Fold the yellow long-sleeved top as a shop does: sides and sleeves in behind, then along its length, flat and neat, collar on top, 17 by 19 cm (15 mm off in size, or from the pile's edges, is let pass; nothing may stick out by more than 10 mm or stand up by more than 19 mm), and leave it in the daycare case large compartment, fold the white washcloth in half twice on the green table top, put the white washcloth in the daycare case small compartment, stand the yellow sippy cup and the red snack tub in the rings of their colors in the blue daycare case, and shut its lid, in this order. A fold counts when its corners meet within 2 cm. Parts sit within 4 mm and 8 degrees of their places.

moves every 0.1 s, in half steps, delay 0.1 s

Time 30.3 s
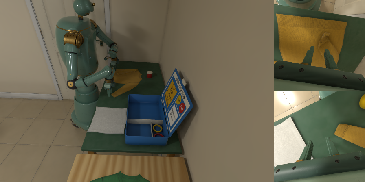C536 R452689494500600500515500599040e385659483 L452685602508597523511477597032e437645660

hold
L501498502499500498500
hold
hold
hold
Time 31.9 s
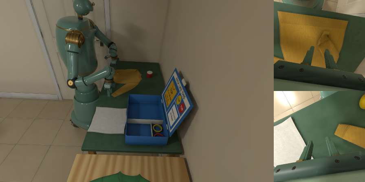C536 R452688494500600501516500599040e385658486 L453684602509597521511478597032e432644660

R481500462500508500500 L516498462499510498500 B495506523
R478500461498510501500 L516498462499510498500 B495506524
R478498461497510500500 L515498461497510500500 B495507524
R480498460499510498500 L516500458498510501500 B495507524
R480500460500510500500 L517500459500510500500 B495506525
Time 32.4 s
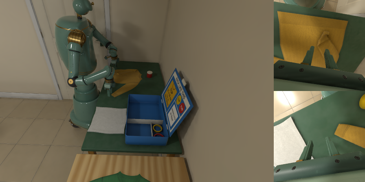C536 R452688494500600500515500599040e384657490 L453684602509598520511479597032e425644659

R478500459500510500500 L516498458500510497500 B495506525
R480500460500510500500 L516498458499510498500 B495506524
R479498463498508501500 L515500461499510498500 B495506524
R480498465498508501500 L515500463500508500500 B495506524
R480498465500508500500 L513498465500508500500 B496506522
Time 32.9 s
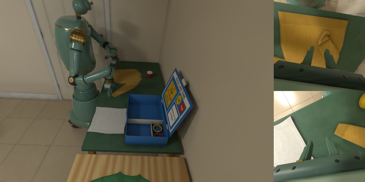C536 R453688494500600500515500599040e384657494 L453684603509597521510478597032e418643656

R483500468500508500500 L514498466500508500500 B496506520
R484500469500508500500 L513500467499508498500 B496505519
R485500471500508500500 L511500471499508498500 B496504517
R486500473500506500500 L509498473499506498500e506494478 B497504516
R489500479498506501500 L510498477500504500500 B497504514
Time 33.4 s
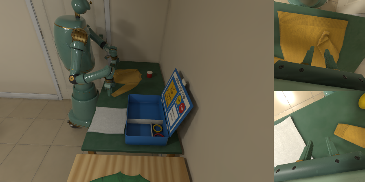C536 R452689493500600501515499599040e384656498 L453684602509597521511478597032e413642653

R491498485 L508500481500504500500 B498503512
R492498486500504500500 L505500486500504500500 B498502509
R495500486 L503498488499504498500 B499502507
R497500492 L502498493 B499501504
hold
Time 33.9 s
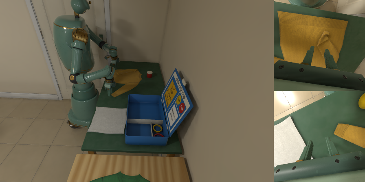C536 R453689494500600501515500599040e384656499 L453684603509597521510479597032e410642652

L500500500
hold
hold
hold
R500500507500502500500 L497502512497500500500
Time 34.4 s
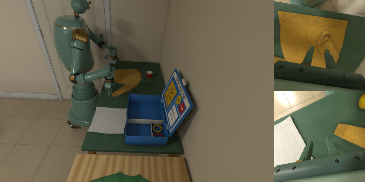C536 R453689494500600500515500599040e384656499 L453684603509597520510479597032e410642652

R502502516500506500497 L496506528496498498500e477524520
R505504529500510500500 L496510544493496498500e462538529
R506506534500512500500 L494512555490496497500e455538540
R505508536500514500500 L493514563489496496500
R504508535499514498496 L493514563491496495500
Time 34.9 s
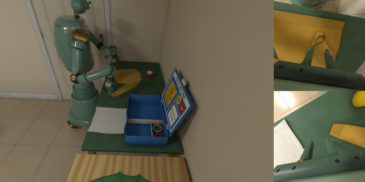C536 R454690500500600500523500597037e386658502 L452687614511598514507486599032e401649661

R504510532499514498500 L495514562492496496500e451532538
R505512529500514500500 L495514562492494496497e448532530
R505512526500518500500 L495516562492494496500e445528527
R504512525500520500497 L496514564492496496500e445526520
R503514523500522500500 L496514564493498498500e447524513
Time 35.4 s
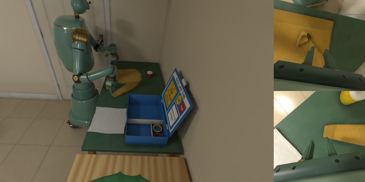C536 R455693508500600500538500593030e387661509 L450690630514599506503494600029e387657669

R501516522500526500500 L496514564495498496500e449522506
R502518519500528500500 L497514562495498496500e452518504
R501520517500526500500 L497514562496498498500e456518496
R502520516500524500500 L498514560496498498500e461516489
R501518514500522500500 L497512552498496497500e467514487
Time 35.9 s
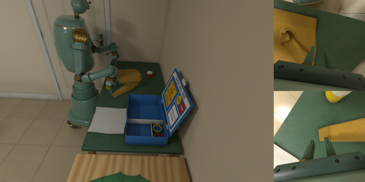C536 R456698513500600501558500581030e387665519 L449694647516599501501499600029e375662669

R502512509499518498500 L498508540498498497500
R499508506499512498500 L497506525
L498504514500500500500
R500502500
hold
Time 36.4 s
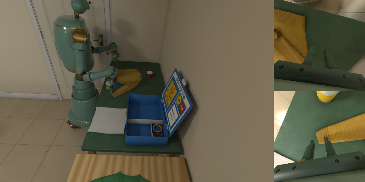C536 R456700514501600500565500576030e387666524 L449696653517598500500500600029e372663669

hold
R498508501
R498518501503500498500
R497522500
R497520500505498496500
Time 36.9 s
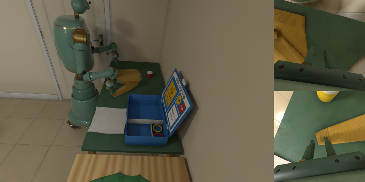C536 R456703514501600502565498576030e387667529 L449696653517599500500500600029e372663669

R497520500
R497520502503500498500
R498514501500500497500
hold
hold
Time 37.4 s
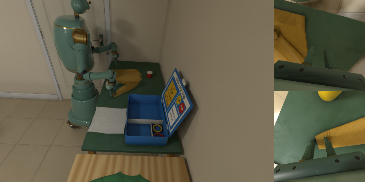C536 R455707515503600504564495576030e386667534 L449696653517598500500500600029e372663669

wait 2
R500502500
R500504500
R500504500
R498504501
R498506501
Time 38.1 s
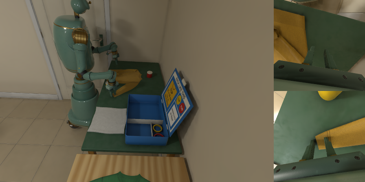C536 R455708515503600503564495576030e386667534 L449696653517598500500500600029e372663669

R500506500
R500506500
R500506500500500500495
R501506502
R502504503501500502490
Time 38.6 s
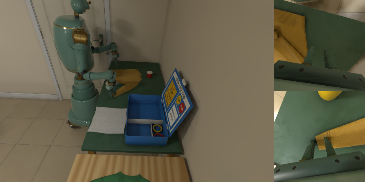C536 R456708515504600504564495576025e386667535 L449696653517598500500500600029e372663669

R502504503
R502504503500500500493
R504504505
R502504503500500500496
R502504503
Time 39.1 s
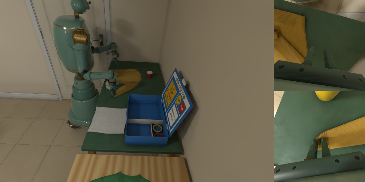C536 R457708516504600504565494576009e387667535 L449696653517598500500500600029e372663669

R502504503498500501497
R504504505
R504504505
R504504505
hold
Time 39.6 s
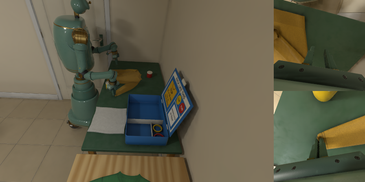C536 R457708517504600503565495576003e388667536 L449696653517598500500500600029e372663669

hold
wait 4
R501492504500498500500
R502480506500494500500
R503466510498492501500
R503456518497488502500
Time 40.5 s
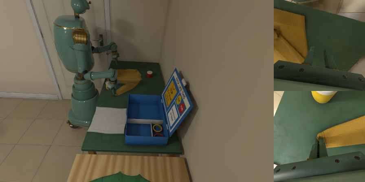C536 R458704518503600503562496578003e388667532 L449696653517599500500500600029e372663669

R504452525494484502500
R502454529492482503500
R501458534491480505500
R499462538491480505500e528478418
R497468542491478505500e537472416
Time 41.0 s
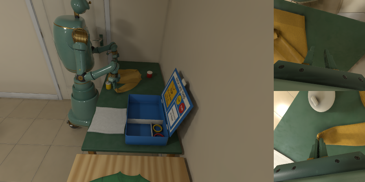C536 R458693526501600495549503587003e392664515 L449696653517598500500500600029e372663669

R496472544492478503500e545468420
R497474545494476502500e550468437
R497478548496476501500e552470453
R496478551496474501500e556472465
R495482552496474501500e559474472
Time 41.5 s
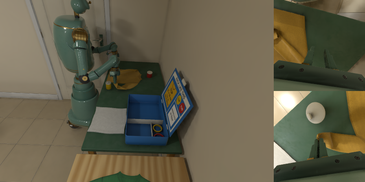C536 R457687538502599489529510595003e404656500 L449696653517599500500500600029e372663669

R495482552497474500500e564474481
R493482553497474500500e565476490
R493484553497474500500e566478500
R493486556497474500500e567478509
R491488554497474500500e563480517
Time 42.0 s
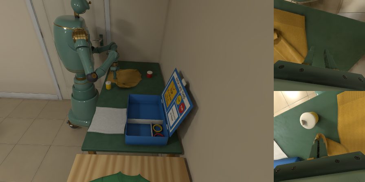C536 R455683552505599485506514599003e422649498 L449696653517599500500500600029e372663669

R492490552494474499500e558482523
R492494552496474501500e555486529
R491498550496474501500e550488532
R489500549496474501500e544492534
R490502546496474501500e539492538
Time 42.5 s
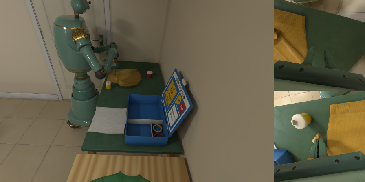C536 R453682565510598482483520596003e436645505 L449696653517599500500500600029e372663669

R490506546496474501500
R490508546494474499500
R488510544494474499500
R486512544494472502500
R486514544494474502500
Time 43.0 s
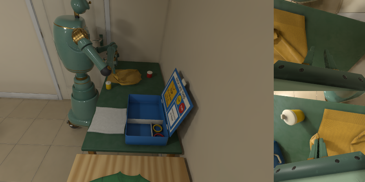C536 R450684577514597479460525588003e444645517 L449696653517599500500500600029e372663669

R486514544494474499500
R487516543494474499500
R487518543496474501500
R486520541496474501500
R486520541496472501500
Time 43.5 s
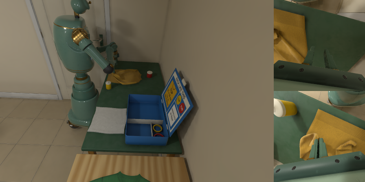C536 R446689588520595477441530575003e445647529 L449696653517599500500500600029e372663669

R487524543494472499500
R487528543497474500500
R486534541499474498500
R485536537500474497500
R488538530499478498500
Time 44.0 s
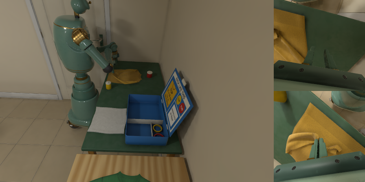C536 R443697599526594479425533557003e441651538 L449696653517599500500500600029e372663669

R491536522498484501500e475518514
R495530514498488501500e483512508
R496522508500492500500
hold
hold
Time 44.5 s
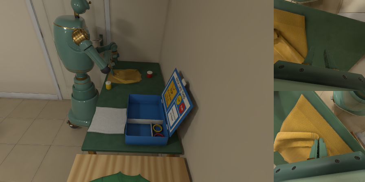C536 R442704602528594481420534550003e436655541 L449696653517599500500500600029e372663669

hold
R500500500
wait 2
R499498498500500500506
R500498497500500500519
R500492500
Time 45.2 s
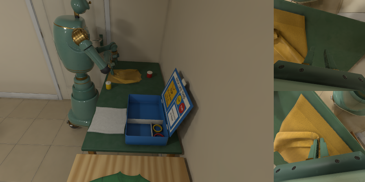C536 R442704602528594481420534550022e436655540 L449696653517599500500500600029e372663669

R497488502500500500504
R494482505503502500500
R494480502507506500500
R496478501509510498500
R496478501509510498503
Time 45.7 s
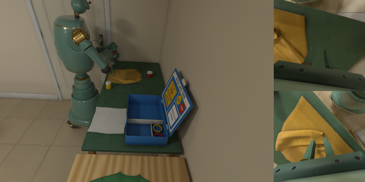C536 R441699603527595484422532554026e438654540 L449696653517598500500500600029e372663669

R497480502507508500500
R498482501506506498500
R499486498504506499500
R497490500504504499500
hold
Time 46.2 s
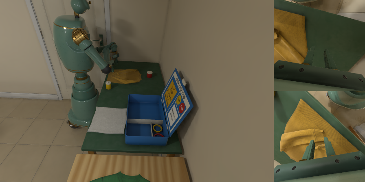C536 R440695603527595487426529560029e438653539 L449696653517599500500500600029e372663669

R500498500
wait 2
R511494501503506498500 L498498497
R526490505508512497500 L494498492500500503500
R543488507512518496500 L489500489
R556486510516524495500 L486500488499500506500
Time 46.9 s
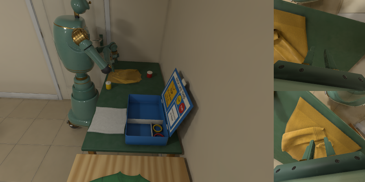C536 R444694604528595490430528565029e438654538 L448696652516599500500500600029e372663669

R559486515518526494500 L485500487499500506500
R559488518517526492500e491506505 L487498487499500506500
R560490519517526492500 L486500485500500507500
R561490521517526492500 L486498485
R560494522517526492500 L485500487501500504500
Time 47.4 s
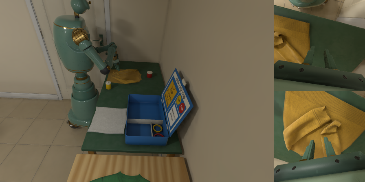C536 R460691608531595497449519584029e435656539 L445696649511599500500500600029e372663670

R558496523517526492500 L485500487499500506500
R557498525514524495500 L485500487499500506500
R556500527511522494500e497498535 L487500487499500506500
R559502531511524494500e502496542 L487502487501500504500
R557504532511524494500 L487504487501500504500
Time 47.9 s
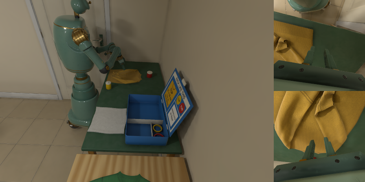C536 R475690614535594501469511595029e433656548 L441696645507600500500500600029e373663670

R556506533511522494500 L487504487
R556506537511522494503 L487504487500500503500
R558508539509524495500 L486506485498500504500
R559510541509524495500 L486508485499500506500
R557512542511522494500e509472558 L487508487
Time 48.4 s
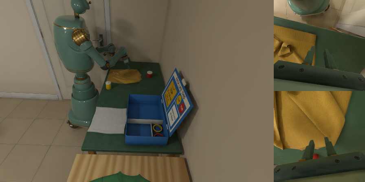C536 R490692623538593501490503599032e432653563 L438697642504600500500500600029e372663669

R554514544511522494500e512466559 L487508487501500504500
R550514542511522494500e512460559 L489508489
R543514540508520494500e513458556 L491506489500500503500
R534510532506514495500e511462544 L493504490500500503500
R523508523505508496500e509470531 L495504494
